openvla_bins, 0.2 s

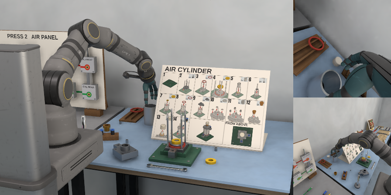R 14 9 1817, 2 96 27, 36 -26 90, 73, tips 12 -4 104, 18 82 105, 4 82 105. Base. Camera 1414, -2 -96 -27

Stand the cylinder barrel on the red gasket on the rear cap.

128 142 132 128 128 128 232 128 128 128 128 128 128 128 128 128 128 128 128
